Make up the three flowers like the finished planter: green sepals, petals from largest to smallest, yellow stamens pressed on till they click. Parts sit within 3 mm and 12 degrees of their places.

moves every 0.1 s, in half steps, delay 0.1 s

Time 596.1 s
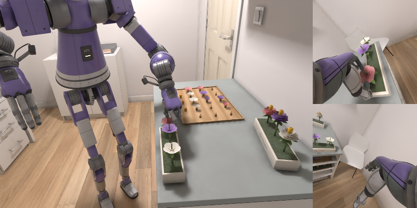C528 R405566373500600500562500421096t515488623i521606624m504606625r487607622e317499403 L506611421500600500465500594025t517481606i517426607m507456566r490459559e498565519

hold
hold
Lt499499500i500502500
Lt500501500i500501500
Lt499501500i500499500
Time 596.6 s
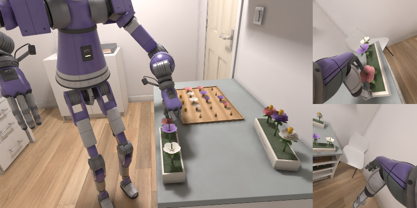C528 R405566373500600500562500421096t515488623i521606624m504606625r487607622e317499403 L506612421500600500465500594025t517481606i517426607m507456566r490459559e497566519

Lt499502501i500498500
hold
Lt501501500i500498500m500500501r500500501
Lt501501500m500501504r500501503
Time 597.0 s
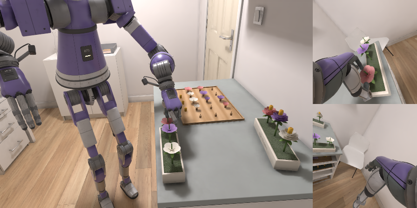C528 R405566373500600500562500421096t515488623i521606624m504606625r487607622e317499403 L506612421500600500465500594028t516483607i517424608m507456566r490459559e497566520

Li499499500m500501505r500501505
L502490500m500500505
L503474505t499500500m500500504r500500503
L511468522500498500500
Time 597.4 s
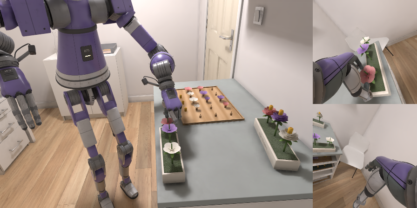C528 R405566373500600500562500421096t515488623i521606624m504606625r487607622e317499403 L506611421500600500465500594029t517484607i516423607m507457571r490460564e498565520

L523476550500492500500r500500501
L537492578500488500500r500500501
L545508594500486500500
L548518600500484500500
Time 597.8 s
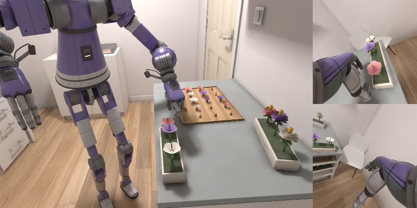C528 R405566373500600500562500421096t515488623i521606624m504606625r487607622e317499403 L511606431500600500461500592029t516483607i516423607m507457574r490460566e500562529

L547522602500484500500
L546522598500484500500
L548524600502484500500e505444578
L549524602502484500500
